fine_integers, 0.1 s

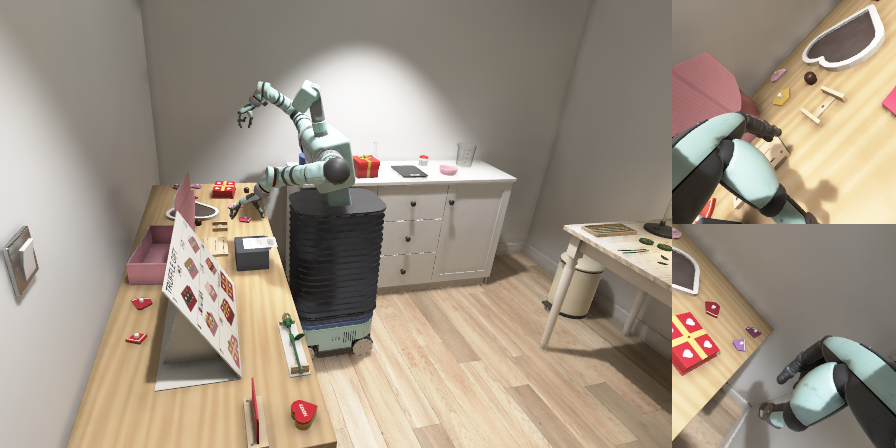R 381 -377 1101, 0 0 -100, 100 0 0, 16, tips 13 20 104, 13 59 105, 5 37 62. L 432 280 885, 0 -9 -100, -99 11 -1, 81, tips 13 19 99, 18 -94 102, 4 -97 100. Base. Camera 561 1824 1565, -28 -87 -41, -96 27 7
38083,-37741,110128,22240,22176,-84,1581,1293,1963,10450,1288,5920,10530,519,3687,6231,43199,28015,88501,20536,-22950,1028,8060,1293,1876,9911,1770,-9428,10201,376,-9733,10038,0,0,0

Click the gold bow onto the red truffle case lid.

38091,-37762,110120,22244,22175,-82,1613,1305,1930,10455,1281,5917,10531,516,3697,6252,40729,32691,87567,20737,-23174,526,8060,1306,1813,9877,1793,-9782,9914,379,-9657,10122,1,-20,-1
